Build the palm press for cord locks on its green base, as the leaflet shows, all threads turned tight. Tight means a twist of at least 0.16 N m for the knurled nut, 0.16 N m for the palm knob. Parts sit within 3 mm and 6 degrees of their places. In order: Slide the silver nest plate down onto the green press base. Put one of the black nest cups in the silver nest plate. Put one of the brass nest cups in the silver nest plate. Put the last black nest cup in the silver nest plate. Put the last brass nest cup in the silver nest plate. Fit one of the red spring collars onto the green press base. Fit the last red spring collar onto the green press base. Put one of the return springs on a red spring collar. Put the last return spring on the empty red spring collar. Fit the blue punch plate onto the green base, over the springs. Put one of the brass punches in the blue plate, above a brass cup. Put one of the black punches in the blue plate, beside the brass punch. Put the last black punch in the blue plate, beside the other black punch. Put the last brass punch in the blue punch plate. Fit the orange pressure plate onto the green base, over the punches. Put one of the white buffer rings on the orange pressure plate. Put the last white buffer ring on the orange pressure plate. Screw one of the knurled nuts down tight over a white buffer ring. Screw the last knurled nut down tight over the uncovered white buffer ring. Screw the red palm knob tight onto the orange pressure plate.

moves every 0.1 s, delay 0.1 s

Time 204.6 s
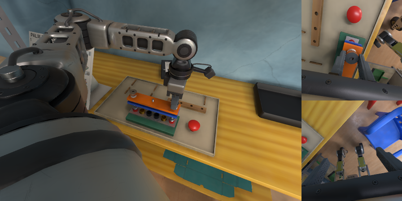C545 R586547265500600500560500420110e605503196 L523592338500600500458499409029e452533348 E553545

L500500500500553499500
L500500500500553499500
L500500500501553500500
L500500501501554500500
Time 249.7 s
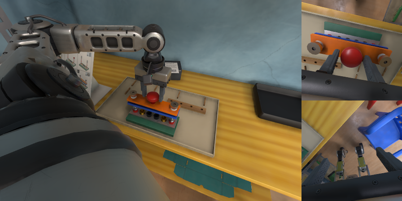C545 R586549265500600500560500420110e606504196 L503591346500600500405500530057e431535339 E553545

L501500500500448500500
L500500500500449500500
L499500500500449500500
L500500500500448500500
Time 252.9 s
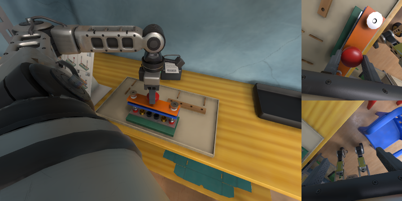C545 R586549265500600500560500420110e606504196 L503591346500600500481500402046e431535339 E553545

L500500500501553500500
L500500500500553500500
L500500500500552500500
L500500500500552500500
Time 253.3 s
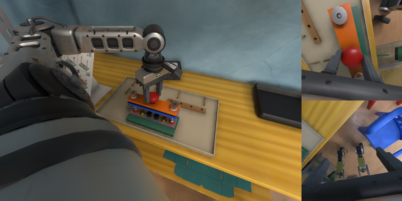C545 R586549265500600500560500420110e606504196 L503591346500600500417500444046e431536339 E553545

L500500500501554500500
L500500500501555500500
L500500500500555500500
L500501499500552501500
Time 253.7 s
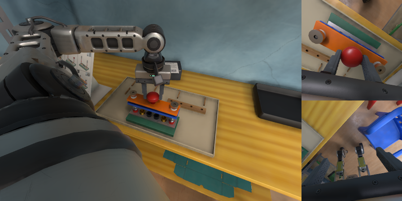C545 R586549265500600500560500420110e606504196 L503591346500600501402500518048e431535339 E553545

L500501500500533500500
hold
hold
L500501500500502500500
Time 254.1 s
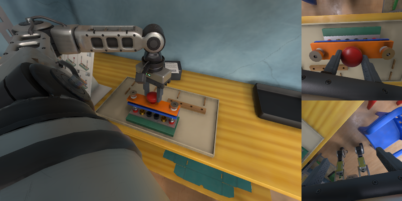C545 R586549265500600500560500420110e606504196 L503591346500600500421500561046e431535339 E553545

L500501500500502500511
hold
L500501500
hold
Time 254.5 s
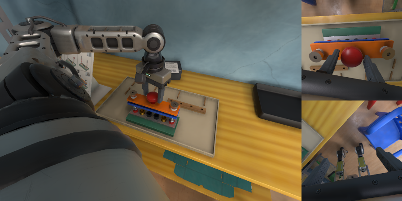C545 R586549265500600500560500420110e606504196 L503591346500600500422500562057e431535339 E553545

L499497500
L496479500
L491462499
L477464497e478457483
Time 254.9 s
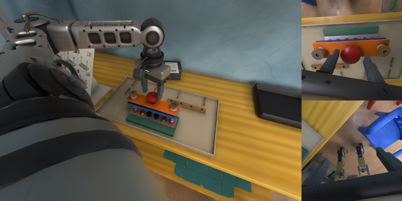C545 R586549265500600500560500420110e605504196 L502585346501600500422500562057e430533339 E553545

L462474494e469439467
L455479494
L453481494
L453482494
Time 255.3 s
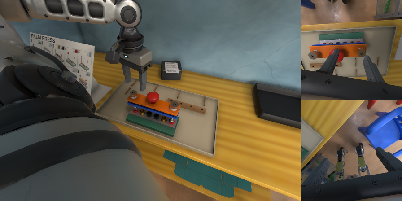C545 R586549265500600500560500420110e606504196 L485574344501600500422500562057e418511326 E553545

L457484494
L474490496
L491497499
L499500501
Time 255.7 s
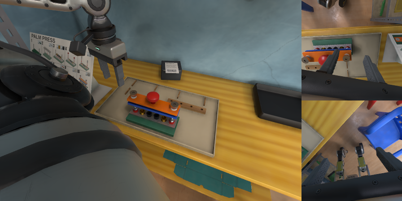C545 R586549265500600500560500420110e606504196 L471568342501600500422501562057e409500306 E553545

L500500501500500501500
hold
hold
hold
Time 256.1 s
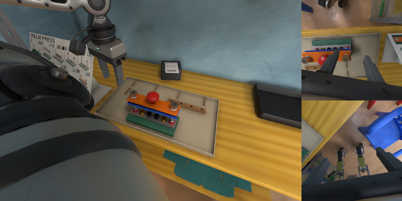C545 R586549265500600500560500420110e606504196 L471568342500600500422500562057e409500306 E553545

hold
hold
hold
hold
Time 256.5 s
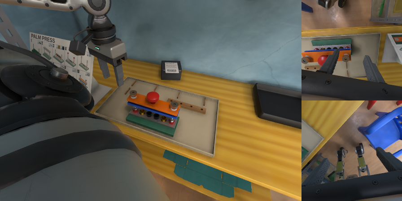C545 R586549265500600500560500420110e606504196 L471568342500600500422500562057e409500306 E553545

hold
hold
hold
hold
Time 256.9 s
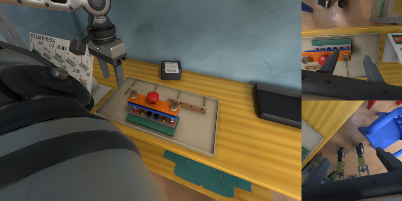C545 R586549265500600500560500420110e606504196 L471568342500600500422500562057e409500306 E553545

done
